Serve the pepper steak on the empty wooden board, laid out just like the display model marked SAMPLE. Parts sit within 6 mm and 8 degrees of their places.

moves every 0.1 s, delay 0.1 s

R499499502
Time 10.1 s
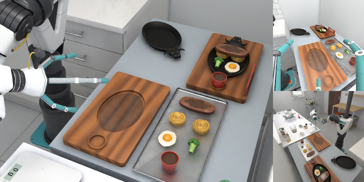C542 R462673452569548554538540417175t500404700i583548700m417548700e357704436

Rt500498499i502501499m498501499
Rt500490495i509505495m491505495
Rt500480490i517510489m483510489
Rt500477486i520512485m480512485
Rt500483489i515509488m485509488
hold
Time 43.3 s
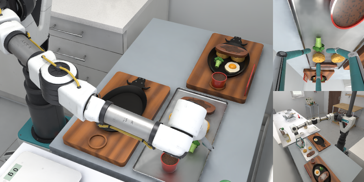C542 R550718441523582553437471572057t500465699i530518699m470517699e449658436

hold
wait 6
R498498502
hold
hold
R498500502t500502500i498499500m502499500
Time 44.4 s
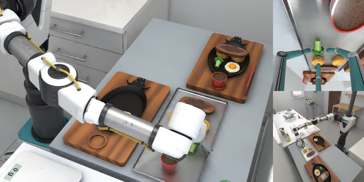C542 R550722441523582552438471573057t500465699i530518700m470517700e448660436

Rt500508500i493496500m507496500
R498501502t500512500i489494500m511494500
Rt500512500i489494500m511494500
Rt500503499i495497499m505497499
Rt500505499i494496498m506497498
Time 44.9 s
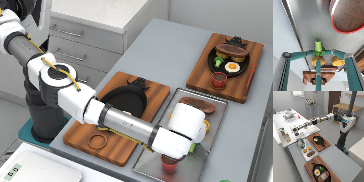C542 R550723441523582552438471573030t500478699i518511700m481511700e448660436

Rt500501500i499499500m502499500
R498498502t500504499i496497499m505498499
R498494502
R498489502t500503499i496498499m503498499
R496481503t500502500
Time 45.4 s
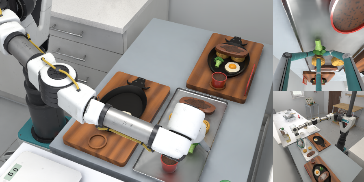C542 R550722441523582552438471573020t500482698i514508698m487508698e448660436

R493475505m501499500
R483472509t500497501i503501501m497501501
R479475511t500497502i505502502m496502502
R482483509t500498501
hold
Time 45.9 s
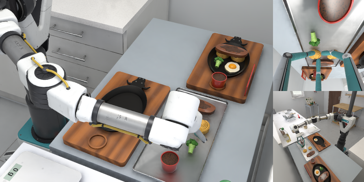C542 R545713444524582552438472573024t500481699i516509699m485509699e442656431

Rm499501500
hold
hold
R501498499497498501500t500496500i503502500m496502500
R504498497494495502500t500490500i508505500m492505500
R508498494491492503500t500486500i512507500m488507500
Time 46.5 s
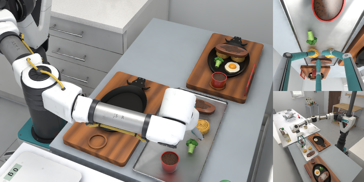C542 R544712444523582552438471573026t500481699i517509700m483510700e440655429

R510499492489490504500t500489500i510506500m490506500
R509500492489490504500
R506500494491491503500
R503499497494494502500
R500499499
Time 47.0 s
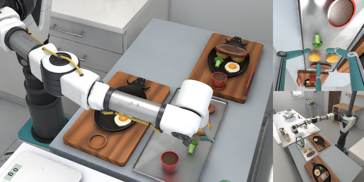C542 R547713440513589543430477568057t500465699i530517700m470518700e452651439

hold
hold
hold
hold
R498502502499501500500
R498506502
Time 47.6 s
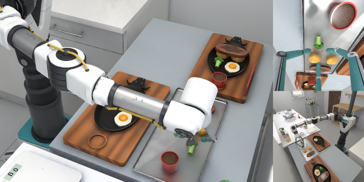C542 R547713439511590541428479566057t500465699i530517700m470518700e454650441

R498513501
R499518501500501500500
R499518502500501500500
R499514502
R498507502
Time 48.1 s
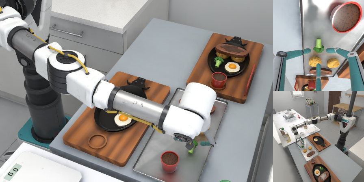C542 R547719439512591541429479567057t500465699i530517700m470518700e454653441

hold
hold
hold
hold
R498500502t500505500i495497500m505497500
R498501502t500511500i490494500m510494500
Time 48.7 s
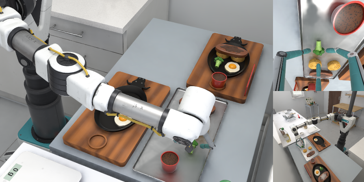C542 R547721439512591541429479568057t500465699i530517700m470518700e454654441

Rt500512500i489494500m511494500
Rt500502500i499499500m501499500
Rt500501499i496495498m501499499
hold
Rt500506499i493494498m505497499
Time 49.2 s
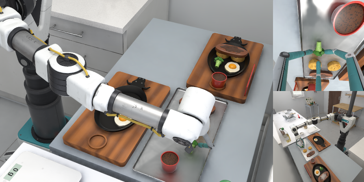C542 R547721439512591541429479568041t500472699i523515700m478513699e454654441

Ri495494499
R498495502
R498490503i495493498
R496481503
R492474505
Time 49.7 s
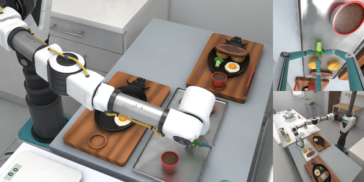C542 R547721439512591541429479568036t500474699i522515700m483510698e454654441

R483471509500501500500
R472472515500502500500
R458479522500503500500
R447484528500504500500
R438491533500504500500
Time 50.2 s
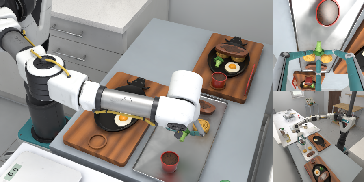C542 R540711442513591540431479569036t500473699i522514700m483510698e443649431

R433495536500504500500
R430498537501504500500i496493499
R430499537501504500500e435499477
R430499537501504501500
R430499537501504501500
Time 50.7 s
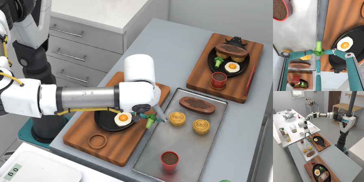C542 R515709455516591538435480574036t500473699i523514700m483510698e415648416

R431499537501504501500
R434500535501504501500
R441501531501504501500
R451502527
R465503519
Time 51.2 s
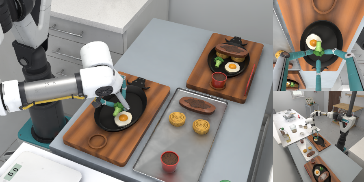C542 R488710468518591538440480578036t500473699i523514700m483510698e391648412

R477503513500501500500
hold
R494500504
R498499503500500501500
hold
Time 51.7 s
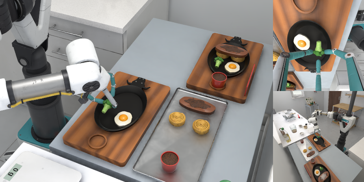C542 R478711473519591537442480579036t500473699i523514700m483510698e383649412

hold
hold
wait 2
R501499500
hold
hold
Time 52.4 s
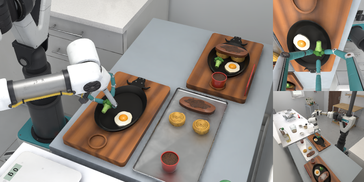C542 R479711473518591538442479579036t500473699i523514700m483510698e384649412

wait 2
R499502502
R499506502500499500500
R500512502
R500516501500498499500
R500515501
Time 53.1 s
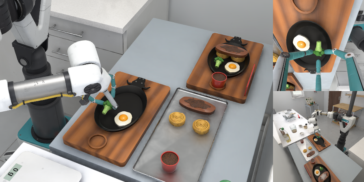C542 R479713473518591538441479578036t500473699i523514700m483510698e384649412

R499512501
hold
hold
hold
hold
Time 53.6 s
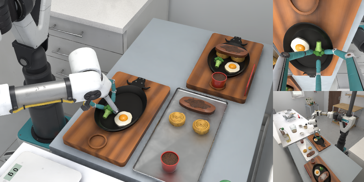C542 R479718473518591538440479577036t500473699i523514700m483510698e384650412

Rt500502500i498496499
R500498502t500501500i500500501
Rt500499500i501501500m499501500
R500497502t500498500i502501500m498501500
R499494501t500498500m497502500
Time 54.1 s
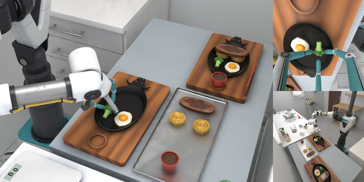C542 R479717473518591538440479577038t500472700i524515701m483510698e384650412

R500489501t500497500i502501500m497502500
R502482501498497499500t500495500i505502500m491505501
R506477501495494496500t500496500
R514476501491487493500i502501500e514488500
R520479501486480489500i500500499m497502500e519489500
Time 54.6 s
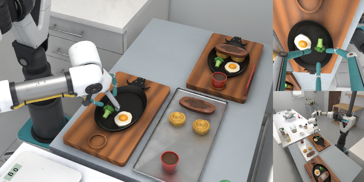C542 R480712473519591536437483576053t500466700i529517700m473515699e385649412

R528484500481472486500e527488501
R533491499476466484500
R536495498473463484500
R538497498472462485500
R538498499471461487500
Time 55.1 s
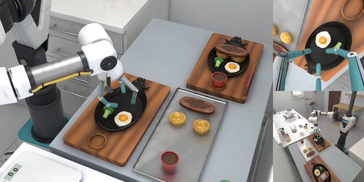C542 R491708471524595521413512548055t500466700i529517699m471517699e396645412

R538498499470461489500
R538499499469461491500e539486511
R539499499468461493500e539487512
R539499498467461496500e540487514
R538499498466462497500e538487515
